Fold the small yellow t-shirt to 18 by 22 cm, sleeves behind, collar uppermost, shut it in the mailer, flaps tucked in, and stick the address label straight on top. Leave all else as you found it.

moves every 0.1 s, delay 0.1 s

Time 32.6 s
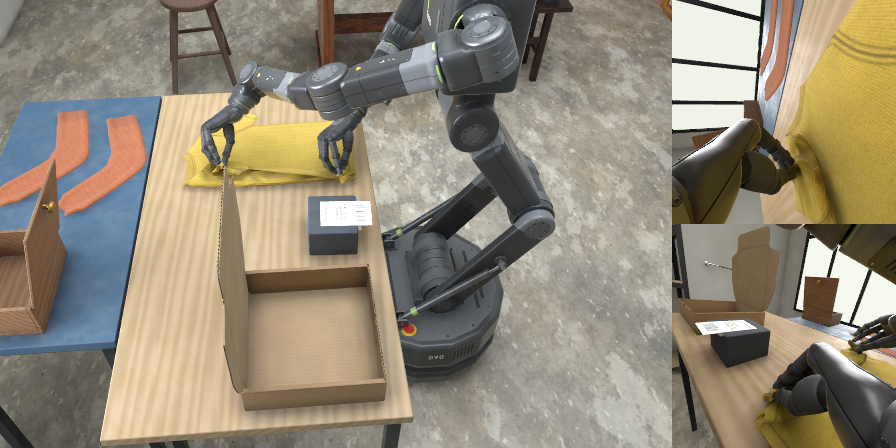C547 R506767545503579439421464450000t514540624i521549625m502548625r488547621l472549609e552738660 L431764551504575433600500507000t516464625i521450625m508450625r488453622l473451609e503698529

R501499506 L500501500
R502500508 L500501501e503505503
R502499507 Le504506502
R502499507 L501501500
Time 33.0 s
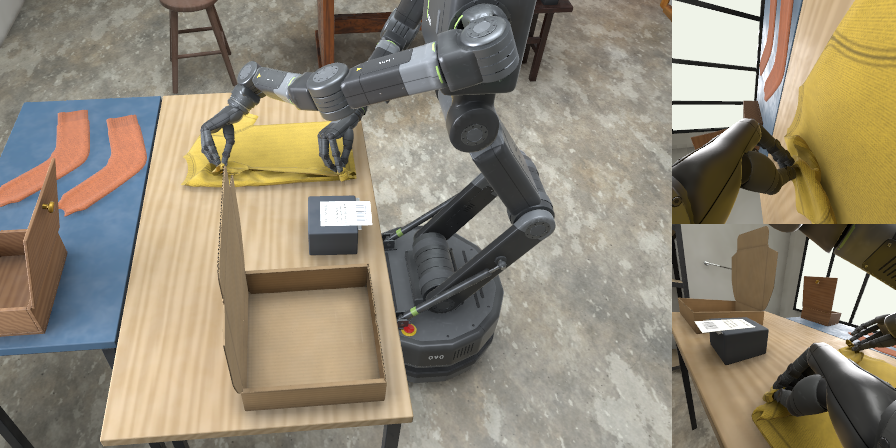C547 R507767548503579439421464450000t514540624i521549625m502548625r488547621l472549609e553737663 L431765551504575433600500507000t516464625i521450625m508450625r488453622l473451609e504700530

R501499507
R501500505 L501501500
hold
hold
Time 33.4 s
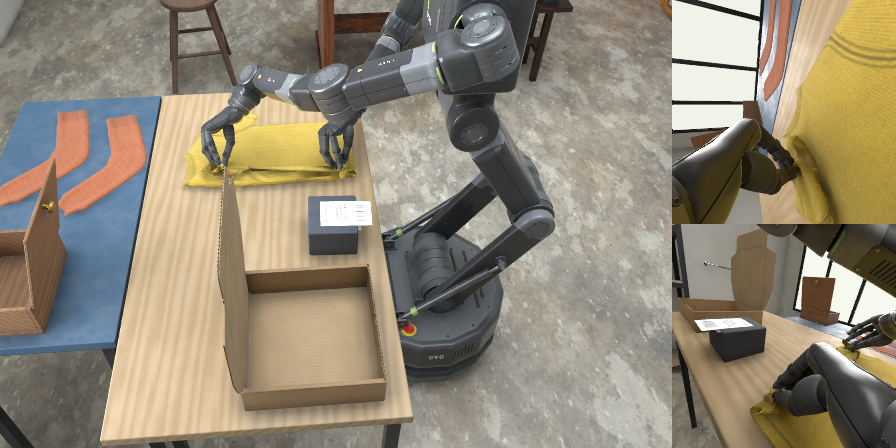C547 R507767551503579439421464450000t514540624i521549625m502548625r488547621l472549609e553736665 L431765551504574433600500507000t516464625i521450625m508450625r488453622l473451609e504700531

R501499499
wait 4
L500498498
hold
hold
hold
Rt506534482i497481490m503493495r500503501l499503500 Lt504464482i498517492m497509495r500497500l499497500
Rt503512494i499500498m501506499r499512502l498512502 Lt501485493i500500498m496496499r499489501l497487502
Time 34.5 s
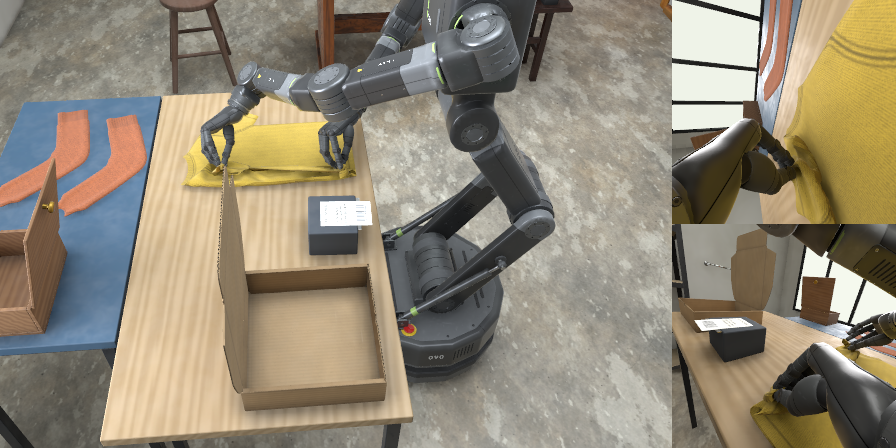C547 R507767551503579439421464450000t514540624i521549625m502548625r488547621l472549609e553736665 L431765551504575433600500507000t516464625i521450625m508450625r488453622l473451609e504700531

Rt501484501i500522502m501524501r498530502l498524501 Lt500511499i500479501m497481500r498471502l498475501
Rt500473501i500529501m500528501r499528500l500525500 Lt499522500i499475500m498477500r499470501l500476500
Rt500471501i499523499m501522500r501518499l502516499 Lt500526501i499480500m499482500r501481499l502482498
Rt500485500r502507498l501509499 Lt500514500i500488499m499488500r502494498
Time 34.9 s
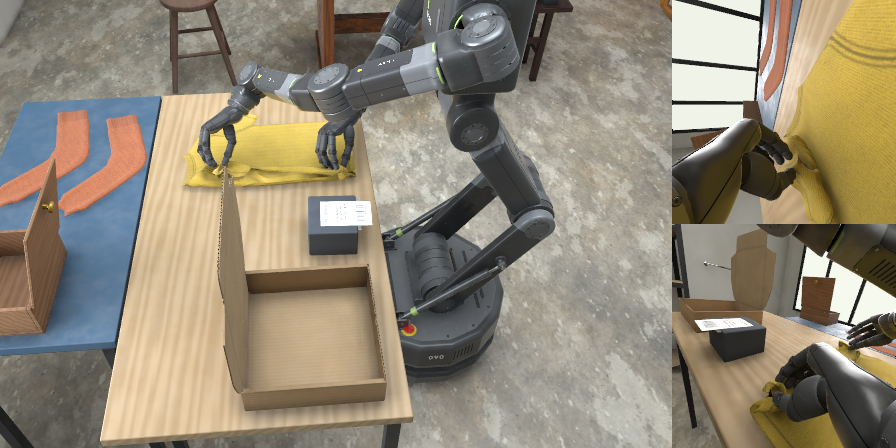C547 R507767551503579439421464450035t515523625i522574627m504573626r486575623l470574610e553736665 L431765551504574433600500507033t515477624i521429626m505430625r486424624l471426610e504700531

Rt500496500i499502499r501502499l502505499 Lt500504500l501495499
Rl501504499 Lr500500499
Rt500501500
hold
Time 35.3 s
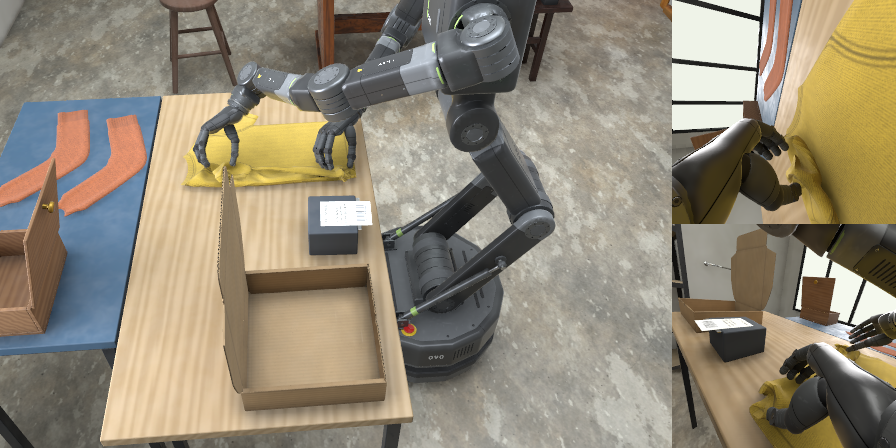C547 R507767551503579438421464450049t515514625i521579625m504579625r487579622l472581609e553736665 L431765551504574433600501507049t515485624i521422625m504421625r488421622l472419609e504700531

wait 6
L501499500
R501498500 L501498501
R502497502 L501496503
R502495504 L501494504
R501492506 L501491505
